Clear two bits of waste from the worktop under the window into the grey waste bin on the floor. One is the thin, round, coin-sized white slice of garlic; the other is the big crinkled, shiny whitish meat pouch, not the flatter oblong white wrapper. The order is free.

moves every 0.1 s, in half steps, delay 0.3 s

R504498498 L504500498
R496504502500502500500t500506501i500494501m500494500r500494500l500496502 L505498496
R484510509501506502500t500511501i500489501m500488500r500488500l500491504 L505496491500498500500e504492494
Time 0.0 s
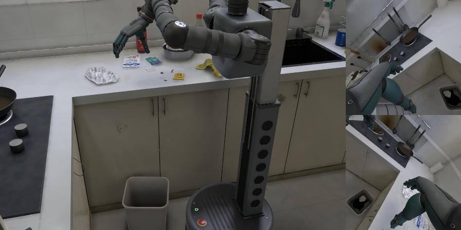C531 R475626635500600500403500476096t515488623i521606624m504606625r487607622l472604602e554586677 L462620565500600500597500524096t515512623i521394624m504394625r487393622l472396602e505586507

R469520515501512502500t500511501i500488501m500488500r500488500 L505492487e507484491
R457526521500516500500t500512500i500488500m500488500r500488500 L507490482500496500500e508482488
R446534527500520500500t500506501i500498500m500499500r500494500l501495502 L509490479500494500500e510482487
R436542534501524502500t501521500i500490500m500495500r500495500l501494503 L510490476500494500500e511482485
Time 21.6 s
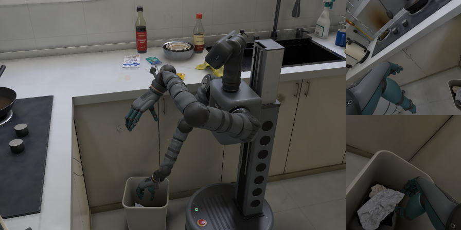C531 R463840599500600499403500524042t515518624i521575625m504575625r488576622l472577609e516738622 L470683539500600500590500544096t515512623i521394624m504394625r487393622l472396602e520645489

R502462499e499464498 L502464499e498466501
R500454500e499458503 L502456499e500460500
R501448502e498456512 L504450500e501458502
R503450501e499458509 L504452500e501458502
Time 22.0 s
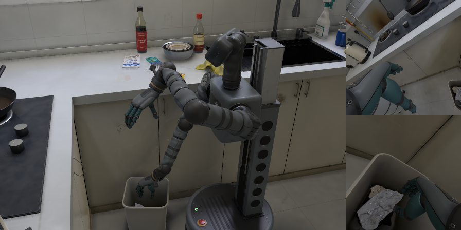C531 R463836599500600499403500524042t515518624i521575625m504575625r488576622l472577609e516734622 L470679539500600500590500544096t515512623i521394624m504394625r487393622l472396602e520641489

R503454501e499458503 L502454499e498460501
R501458502e498460496 L500458500e498460501
R500458500e500460496 L502460499e498460501
R499458498e500460496 L502460499e500460500
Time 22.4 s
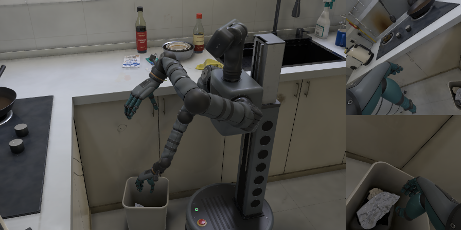C531 R463825599500600499403500524042t515518624i521575625m504575625r488576622l472577609e516725624 L471668539500600500590500544096t515512623i521394624m504394625r487393622l472396602e520631489

R502460499e500460494 L502460499e498462501
R502458499e498460496 L502460499e498462501
R500460500e498460496 L504462498e498462501
R501458502e499460498 L504460498e500462500
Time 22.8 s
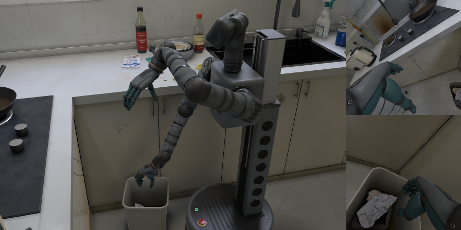C531 R463816599500600499403500524042t515518624i521575625m504575625r488576622l472577609e516715624 L470659539500600500590500544096t515512623i521394624m504394625r487393622l472396602e520622489

R502460499e500460496 L502460499e498462501
R502458499e498460496 L502458499e498462501
R502460499e498460494 L503460501e498462501
R501460502e498460496 L503460501e498462501
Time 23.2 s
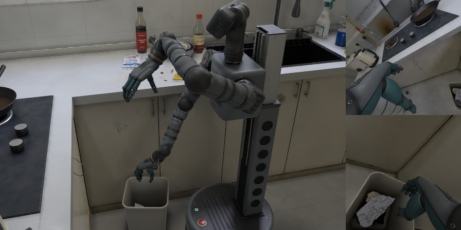C531 R463807599500600499403500524042t515518624i521575625m504575625r488576622l472577609e516706624 L471650539500600500590500544096t515512623i521394624m504394625r487393622l472396602e520613489

R500458500e499460498 L502460499e498462501
R502458499e501460497 L502460499e500462500
R503458501e501460497 L504460498e500462500
R502458499e498460496 L504458498e500460500
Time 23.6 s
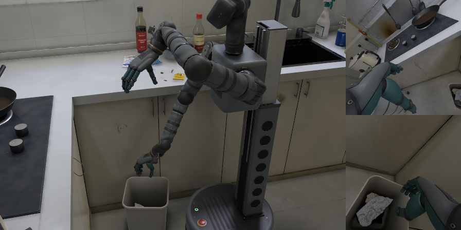C531 R463798599500600499403500524042t515518624i521575625m504575625r488576622l472577609e516697624 L470641539500600500590500544096t515512623i521394624m504394625r487393622l472396602e520604489

R500460500e498460494 L502460499e498462501
R500458500e498460496 L502460499e498462501
R502458499e498460496 L502460499e498462501
R503464501e501462491 L503464501e497464499
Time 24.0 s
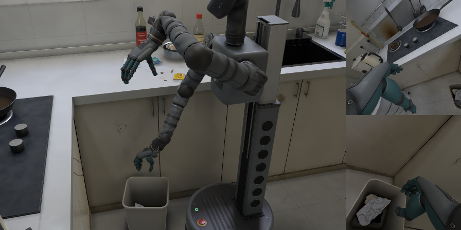C531 R463789599500600499403500524042t515518624i521575625m504575625r488576622l472577609e516688624 L471632539500600500590500544096t515512623i521394624m504394625r487393622l472396602e520595489

R502470499e500464478 L504472500e497468499
R502480499e500474480 L504480498e497476499
R500490500e500488489
R502496499
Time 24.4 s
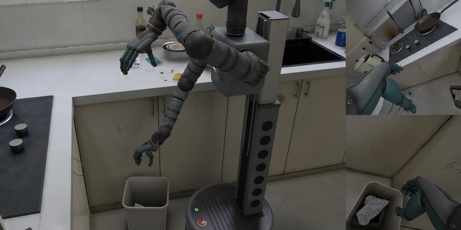C531 R463780599500600499403500524042t515518624i521575625m504575625r488576622l472577609e516680624 L470623539500600500590500544096t515512623i521394624m504394625r487393622l472396602e520586489

hold
hold
hold
hold
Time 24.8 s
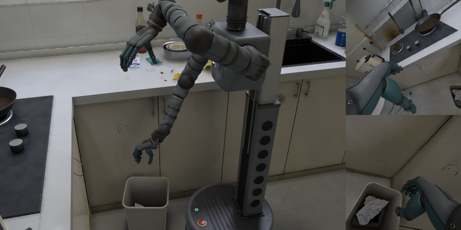C531 R463778599500600499403500524042t515518624i521575625m504575625r488576622l472577609e516676621 L470621539500600500590500544096t515512623i521394624m504394625r487393622l472396602e520583489

Rt500499501i499503501m500498499
Rt500491502i498511502m500486492r500491497l501498500
Rt500480501i496522500m501475476r501476484l503482495
Rt500475499i495525498m502472461r502465460l506466479
Rt500479497i496519496m502485462r502475453l506465458
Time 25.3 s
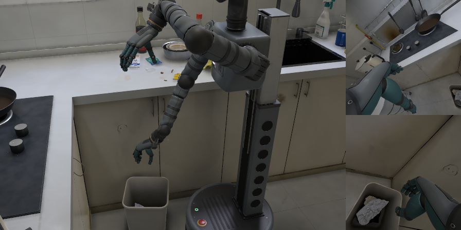C531 R463778599500600499403500524044t515517625i521577626m504574624r488576622l472577609e516676622 L470621539500600500590500544096t515512623i521394624m504394625r487393622l472396602e520583489

Rm501494475r501490464l503482459
Ri499503499l500496474
Rm500499496l500500493
Rr500500498l501500498
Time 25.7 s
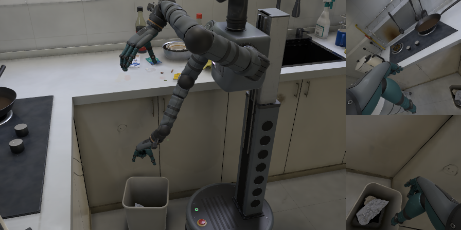C531 R463778599500600499403500524069t515491624i516604624m506545581r490539576l479539577e516676622 L470621539500600500590500544096t515512623i521394624m504394625r487393622l472396602e520583489

Rr500501499l501500498
hold
R502496499t500503501i500492502
R503480497t500508502i500486502
R503462497t500511501i500484497
R504442494t500512500i500488493
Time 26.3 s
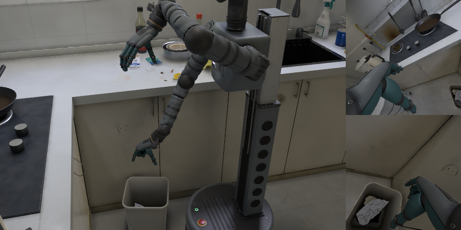C531 R463778599500600499403500524072t515488623i515606624m506544575r490540566l479539560e516676622 L470621539500600500590500544096t515512623i521394624m504394625r487393622l472396602e520583489

R504426490t500509498i500489486
R504412490t500509493i501489486e486470560
R504400490t500512486i501489490e483464557
R502392490500496500500t501511485i502491496e485460552 L502498499
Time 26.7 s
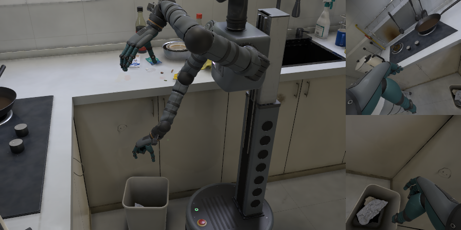C531 R463770598500600499403500524051t515499625i515587622m506544575r490540566l479538560e515674630 L470621539500600500590500544096t515512623i521394624m504394625r487393622l472396602e520583489

R503390492500494500500t501511489i500498499e485460547
R500390496501492502500t501508495i500499499e484458544
R499390498500490500500t499501500i500496499m500500499r500500499l500501499
R498390501500490500500t500500499i500498500r501500500
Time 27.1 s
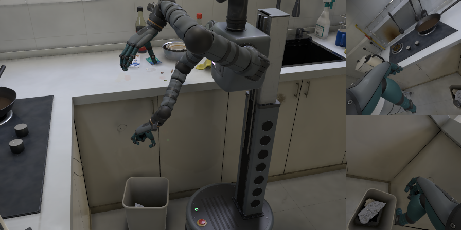C531 R464749596500600499403500523030t516514612i516573608m506544575r490540566l479538560e513666644 L470621539500600500590500544096t515512623i521394624m504394625r487393622l472396602e520583489

R498390505500490500500t501503499r501500500
R496392510500490500500t500502498i500499500r500500501
R493392518501490502500t500505498i501495498m500500498r499500498l500500499
R488396529501490502500t500500499i500499500m500500501r499500500l500500501e495434539
